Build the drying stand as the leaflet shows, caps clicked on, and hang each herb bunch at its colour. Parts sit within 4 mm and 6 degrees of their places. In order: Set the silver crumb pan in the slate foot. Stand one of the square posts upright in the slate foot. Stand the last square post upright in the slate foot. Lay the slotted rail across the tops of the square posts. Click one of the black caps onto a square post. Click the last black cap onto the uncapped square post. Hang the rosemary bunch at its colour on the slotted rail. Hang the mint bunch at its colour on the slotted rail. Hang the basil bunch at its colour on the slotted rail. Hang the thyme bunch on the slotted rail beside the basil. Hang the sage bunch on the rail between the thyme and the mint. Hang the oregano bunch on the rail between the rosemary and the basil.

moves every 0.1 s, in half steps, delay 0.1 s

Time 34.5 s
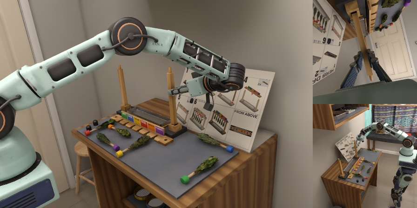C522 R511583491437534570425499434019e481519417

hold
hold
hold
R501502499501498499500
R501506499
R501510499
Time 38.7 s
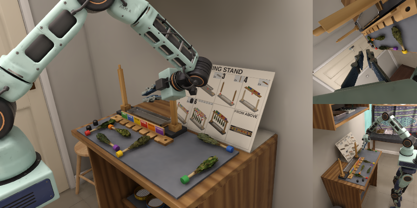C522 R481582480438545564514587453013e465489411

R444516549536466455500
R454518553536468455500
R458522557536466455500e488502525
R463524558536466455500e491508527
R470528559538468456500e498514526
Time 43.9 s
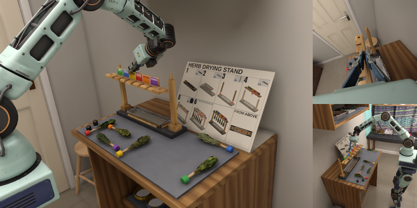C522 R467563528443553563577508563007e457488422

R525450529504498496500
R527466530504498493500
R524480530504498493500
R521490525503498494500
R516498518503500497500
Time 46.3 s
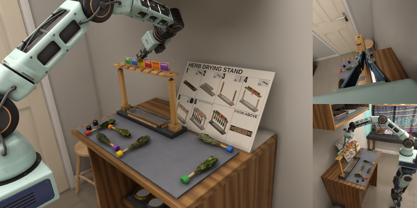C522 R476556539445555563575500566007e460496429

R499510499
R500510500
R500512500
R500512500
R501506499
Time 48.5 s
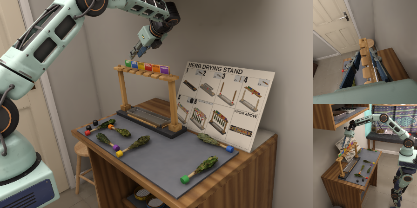C522 R471550535445557561574499567036e454487425

R428538460491494492500
R422562458490494491500
R421578459490494491500
R422584461490492491500
R425590463490492491500
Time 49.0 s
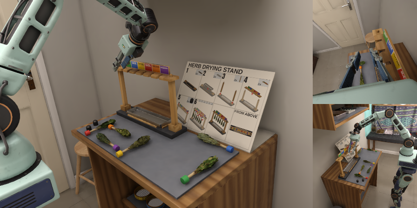C522 R453562525448565555571498570036e445478421

R428592469490494491500
R427592470490494491500
R427594473490494491500
R433594479490494491500e487512532
R434598483490494491500
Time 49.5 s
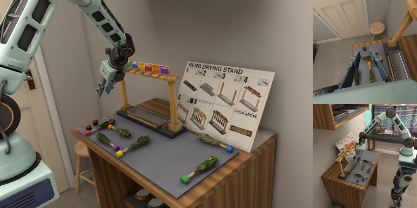C522 R432587517451574546567498574036e441477423

R440590491490494491500
R447578495493494490500
R460560499495496493500
R469546501496498496500
R482528502
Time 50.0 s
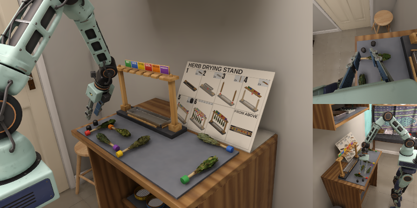C522 R417610514455581538563499578036e440484433

R490516505499500499500
R499504501499500499500
R500500500
hold
hold
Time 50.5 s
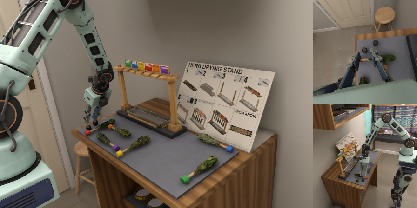C522 R414614514456582536562499578036e439486436

R497506503
R492516506
R485526511
R482534513
R482534513
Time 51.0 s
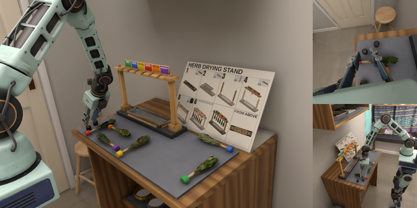C522 R412618516456582536562500578036e440488438

R483530512
R488520510
R493512507
R497506503
hold
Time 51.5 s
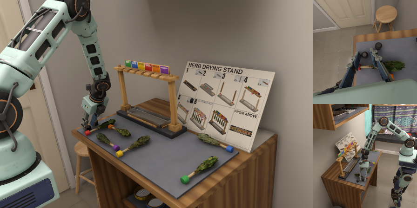C522 R409624518456582536562499578036e441494443

hold
R500500500500500500476
Re493498502
hold
hold
hold
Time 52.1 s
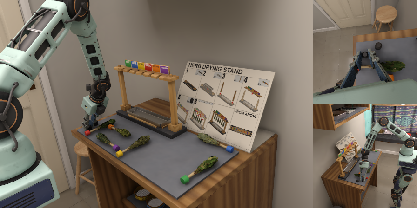C522 R409624519456582536562499578023e440494443

hold
hold
hold
R500494500
R500486500
R501470501500504500500
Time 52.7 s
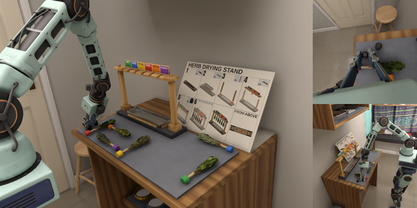C522 R409624519456582536562499578022e440493443

R504454504499508499500
R509434508497512497500
R513418515497520497500
R521406525496528499500
R528398534494532497500
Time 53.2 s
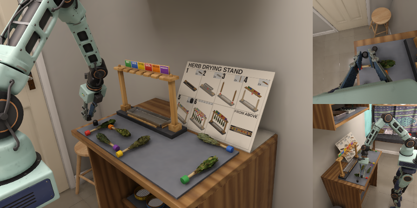C522 R411607521462583540572500570022e429480435

R536396544496536496500
R539400549497540497500
R546400553499542499500
R549406556501540499500e453488492
R553408560501540499500
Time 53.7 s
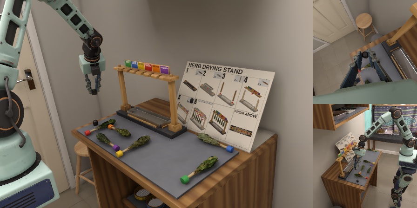C522 R422579534480586548592499540022e414472429

R553414563501540499500
R561424567504540498500
R564434570506540500500
R559452566507538501500
R553470560507532501500
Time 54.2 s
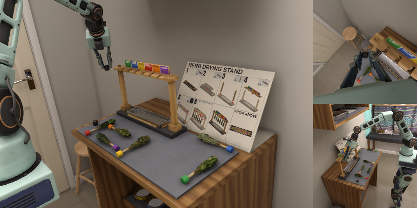C522 R436559550497585553600498508022e409475434

R543488548506526500500
R535498535506520500500
R521504522506512500500
R509504511
R503504503500502500500
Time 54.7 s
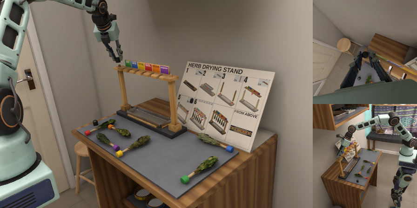C522 R447556562508582556599499486022e408482442

R501502501
hold
hold
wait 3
R500504500
R500508500
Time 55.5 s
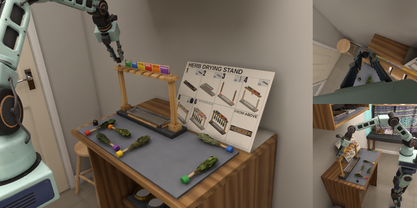C522 R447556562509582556599499485022e408482443

R500512500501500499500
R500512500
R500510500
R500510500
R500510500
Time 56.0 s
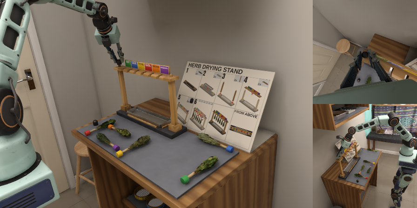C522 R448559562509582557599499485022e408482443

R500510500
R500512500
R500512500
R500510500
R500514500
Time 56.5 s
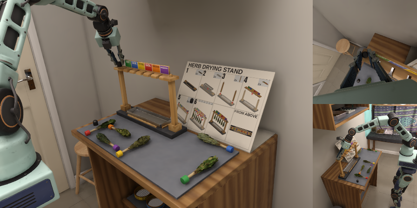C522 R447561562509582557599499485022e409483443

R501518501
R501522501
R501526501
R500528500
hold
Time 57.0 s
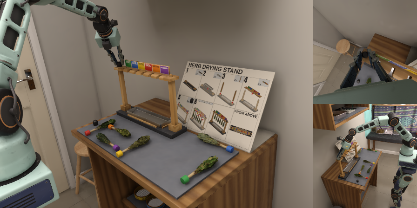C522 R447561562510581558599499485022e409483443

hold
R500514500497500500500
R500502500500500500510
R501500501
hold
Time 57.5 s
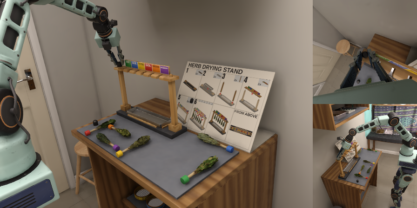C522 R447562562510581558599499485024e409482443

hold
R499498499
R498494496
R498490490e490492493
R496484480499498499500
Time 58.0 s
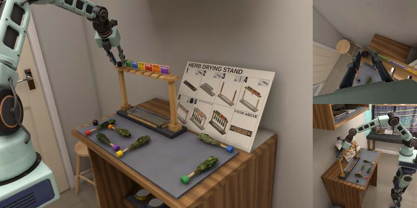C522 R447561562510581558599499485033e408481442

R490482469496492499500
R484490453491486498500
R479502440487480499503
R470528435484470499500
R466550433482462499500
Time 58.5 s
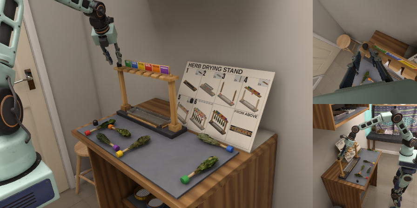C522 R443559550504584553600497498036e409475434

R461574436483458501500
R460590444487456502500
R460602449492454506500
R461606456496454507500
R460608463502452507500e549530526
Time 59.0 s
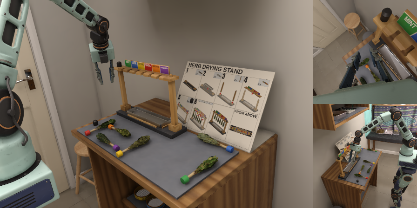C522 R433582534483590541592500538036e419476434

R456608471506452508500
R461596483510456507500
R467586489512462508500
R473568494512470505500
R477552498510476504500
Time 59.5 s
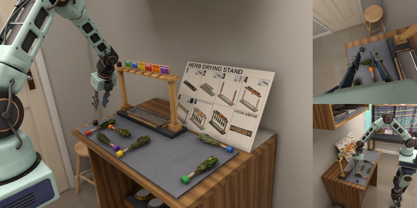C522 R422608528461585536570502571036e434488442

R484532499507484504500
R493518502504492501500
hold
hold
R500500500
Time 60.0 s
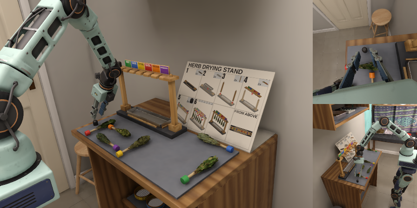C522 R419614528456582536562499578036e438492443

hold
R500502500
R497506503
R492514506500500503500
R485526511
R482534513
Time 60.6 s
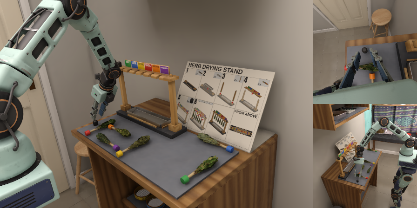C522 R418616529456582536562499578036e439494444

R481534512
R483530512
R489520509
R492514506
hold
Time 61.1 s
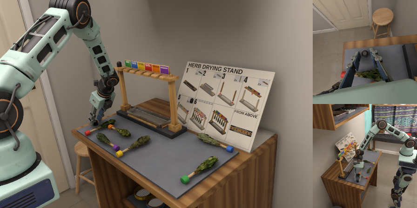C522 R414624532455582536562500578036e439500449

hold
R500500500500500500476
hold
hold
hold
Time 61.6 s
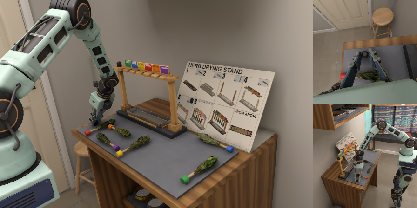C522 R414624532455582536562500578023e439500449

hold
hold
hold
hold
R500494500
R501484499
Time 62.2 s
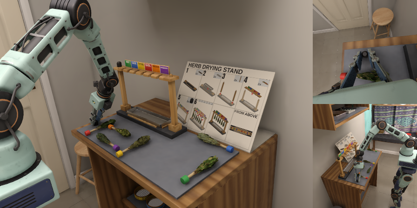C522 R414624532455582536562500578022e439500449

R503468497e486478492
R507454495
R515434492
R525418488
R539406479
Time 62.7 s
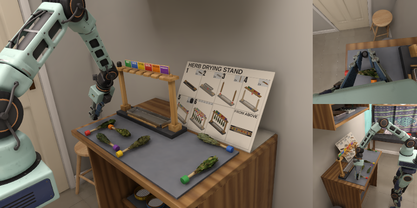C522 R416612531456582537563499578022e436490443

R548406471
R561406466
R569412463499500501500e497462453
R580414460499504501500
R582420458499512501500
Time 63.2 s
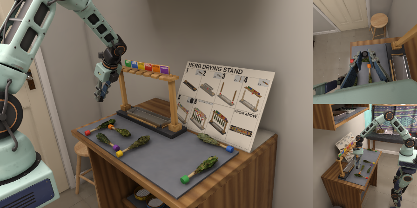C522 R430589523456582537563499578022e435480432

R586424457500524500500
R589428454500534500500
R592430454500544500500
R593436455497552500500
R597440456499558499500
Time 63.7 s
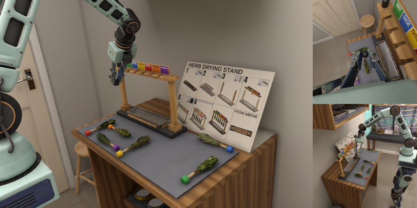C522 R453569512466582547581500559022e432470416

R602444455500562500500
R603452456500562500500
R609456456500562500500
R605470460500560500500
R606484465499560499500
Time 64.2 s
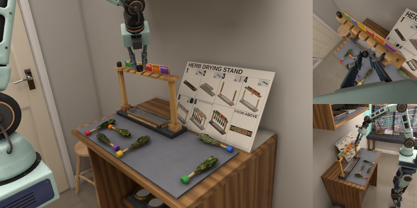C522 R481554500496582557600500506022e425463404

R595500474500554497500
R580512481500548497500
R559518489500538500500
R541520497500526500500
R524518500499516499500
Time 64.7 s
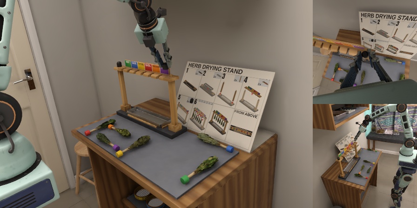C522 R505554493523582552592500460022e425464405

R510510501500508497500
R501504501500504500500
R500502500
R500502500500500500500
hold
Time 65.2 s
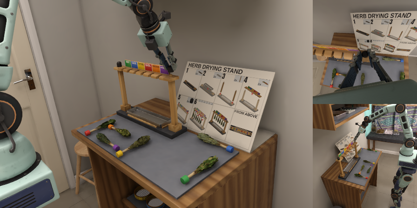C522 R508557493528582550588499452022e426464407

hold
hold
hold
R500502500
R497508500
R497512500
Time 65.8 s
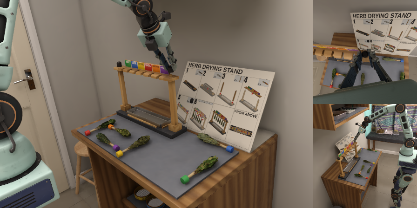C522 R508557493528582550588499452022e426464407

R500512500
R500510500
R500510500
R500510500
R501510499
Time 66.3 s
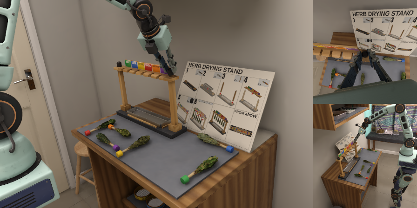C522 R508560493528582550588499453022e426465408

R501510499
R500510500e499502507
R499512499
R499516501
R500520500
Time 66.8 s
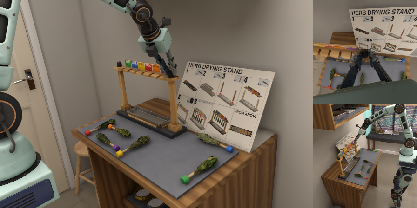C522 R508562493528582551588499452022e427465409

R500524500
R499526501
R499528501
hold
hold
R500514500499500501500
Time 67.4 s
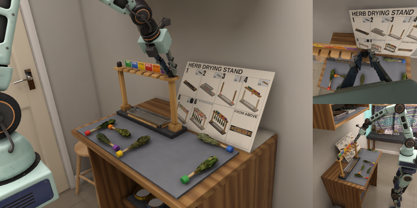C522 R508562493529581552588499452022e427465409

R500504500500500500510
R501500501
hold
hold
hold
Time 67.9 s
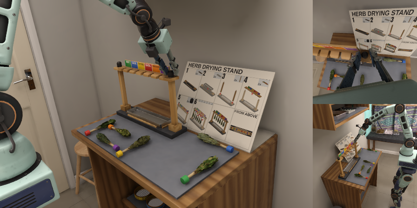C522 R508562493529581552588499452033e427465408

R498494496
R494488492
R488480483500504506500
R481476474500510511500
R467476465504520520500
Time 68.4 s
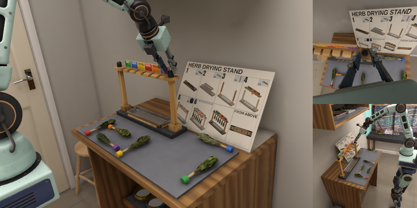C522 R506558489527582551586503449033e423463405

R454486455504528528500
R444502451503536535500
R437520450503542541500
R432540453502548545500
R432554459500550547500
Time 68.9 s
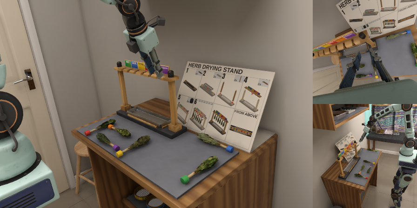C522 R492559478518586547562527426033e417460397

R432566465498550547500
R436570469498550544500
R438574470493552543500
R440576474490554543500
R441578478490552540500
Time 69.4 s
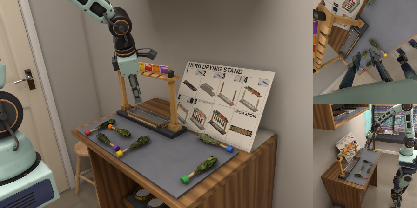C522 R474577468502592539506539408033e416460397

R443580480489554539500
R444582484486554539500
R449584488485554537500e527524565
R456580492484550535500e527530568
R460574496483546530500
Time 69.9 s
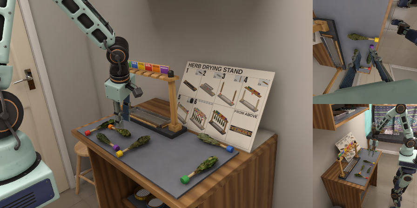C522 R459599464486594530449519416033e422464410

R470560500487536523500
R477546501489528517500
R487530502493518510500
R494516503497510506500
R499506501
